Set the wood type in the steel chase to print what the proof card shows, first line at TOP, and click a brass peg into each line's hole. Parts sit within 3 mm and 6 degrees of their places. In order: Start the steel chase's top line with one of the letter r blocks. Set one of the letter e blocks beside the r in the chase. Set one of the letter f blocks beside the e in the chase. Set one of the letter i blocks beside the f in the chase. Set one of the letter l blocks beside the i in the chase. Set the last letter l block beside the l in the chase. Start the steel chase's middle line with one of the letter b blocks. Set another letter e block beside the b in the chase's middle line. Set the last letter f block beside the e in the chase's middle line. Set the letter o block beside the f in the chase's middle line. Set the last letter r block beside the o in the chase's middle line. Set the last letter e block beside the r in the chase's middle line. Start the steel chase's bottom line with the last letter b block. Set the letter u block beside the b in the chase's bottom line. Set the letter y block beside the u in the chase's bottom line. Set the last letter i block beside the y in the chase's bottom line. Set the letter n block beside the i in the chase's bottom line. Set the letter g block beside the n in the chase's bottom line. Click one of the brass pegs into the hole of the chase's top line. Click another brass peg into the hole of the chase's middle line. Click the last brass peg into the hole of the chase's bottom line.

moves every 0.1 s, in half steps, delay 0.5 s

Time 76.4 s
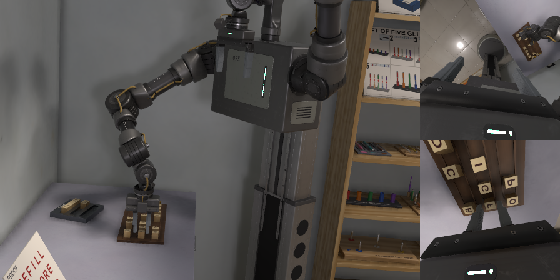C514 R457699689500600500600500505031e429600734 L521552651500600500436500577110e573470611

hold
hold
R500498500
R500486500
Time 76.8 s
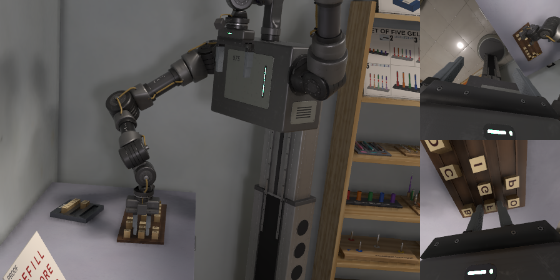C514 R457700689500600500600500505029e430600735 L521552651500600500436500577110e573470611

R499470501
R491450508
R480440516
R454450532500502500500
R433474548501504501500
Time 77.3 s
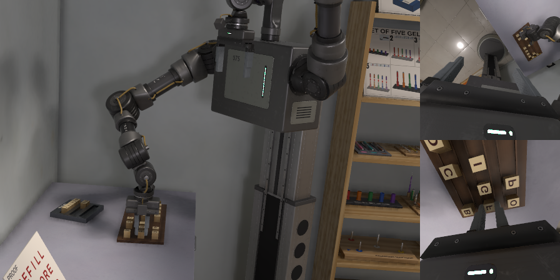C514 R457700689500600500600500505021e429600735 L521552651500600500436500577110e573470611

R421490559500508503500
R419498559500510506500e478472570
R416500559500512506500e482472566
R420500558500512506500
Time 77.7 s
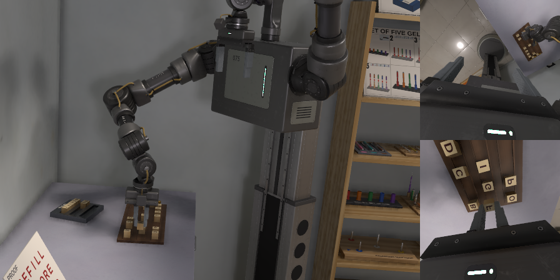C514 R454690691499600500600501505021e424593739 L521552651500600500436500577110e573470611

R420500558501512507500
R420498558500512508500
R419498559500512508500
R420500561500512506500
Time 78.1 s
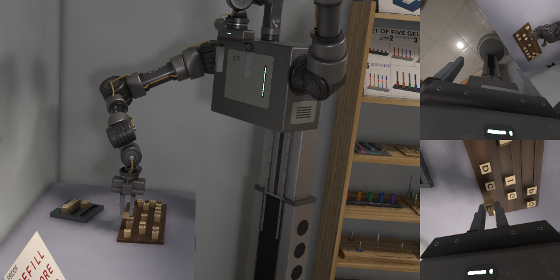C514 R438688703497600500600503499021e419587753 L520552652500600500436500577110e573470611

R419500559500512506500
R420500558501510507500
R420502558501510507500
R421506557501512507500
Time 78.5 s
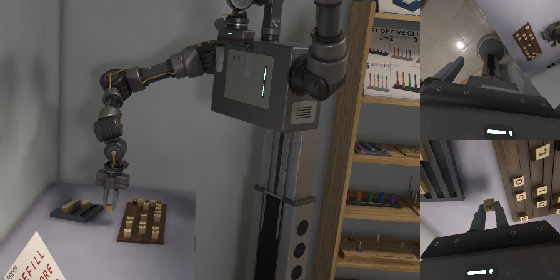C514 R421687715492600501599508490021e418583766 L521552651500600500436500577110e573470611

R440516545501510504500
R459522530501506504500
R481520512
R494514503
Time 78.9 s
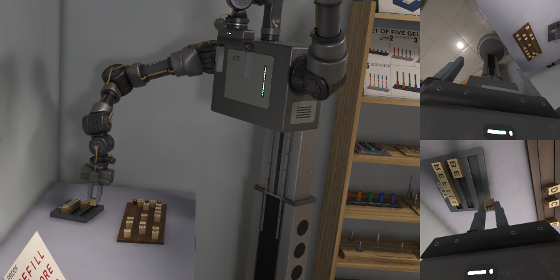C514 R404688727488599502598512483021e418580775 L521552651500600500436500577110e573470611

R501506499
R503502500
hold
hold
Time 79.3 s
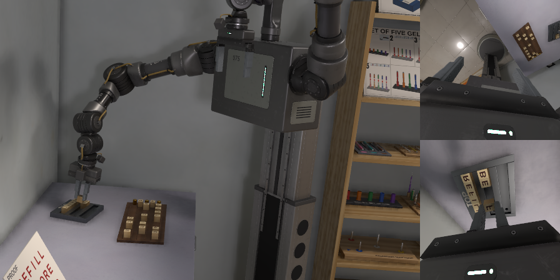C514 R393691735485599504596515477021e419582776 L521552652500600500436500577110e573470611

hold
R500500500
hold
R501508504
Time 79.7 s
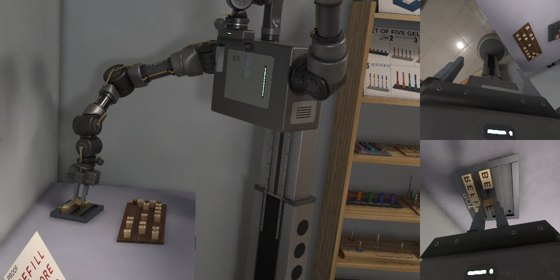C514 R393692735485599504596516477021e419582776 L521552651500600500436500577110e573469611

R504522510
R504528513
R502524511500502500500
R504514507
R508506503
R507502502499500496500
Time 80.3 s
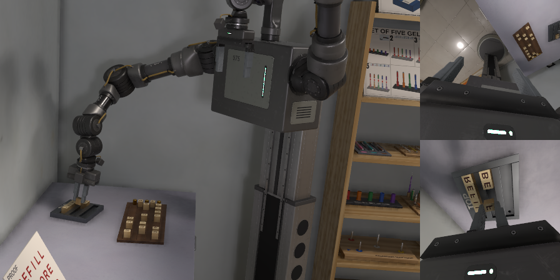C514 R393694736485599504596516477021e420583776 L521552651500600500436500577110e573469611

R504504507496500487500
R502508511495500480500
R501512513494500479500
R500510508496500484500
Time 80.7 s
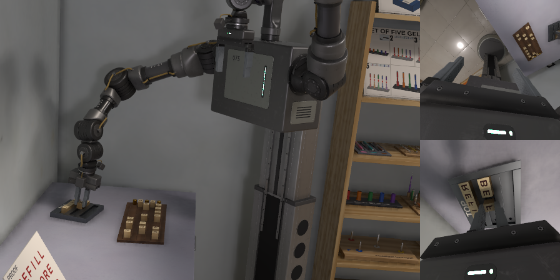C514 R393698738485599504596516476021e420585776 L520552651500600500436500577110e573469611

R498504504499500493500
R501500501500500497514
R501500501500500500510
hold
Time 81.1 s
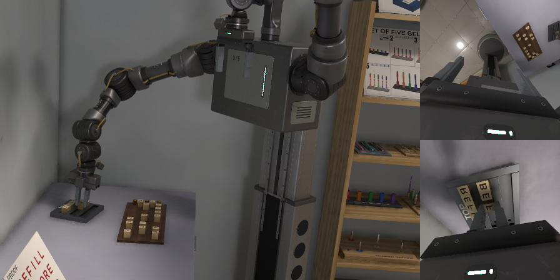C514 R394699740494600501597506476021e421586775 L521552651500600500436500577110e573470611

hold
R500492500
R499478499
R507462493
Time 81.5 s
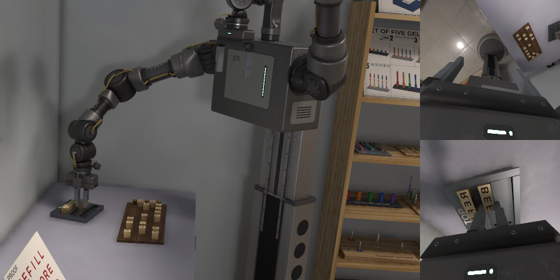C514 R394700740500600500597500476025e421587775 L521552651500600500436500577110e573470611

R520448484
R546450471501498499500
R571468450500496500500e493484496
R589488440500494500500
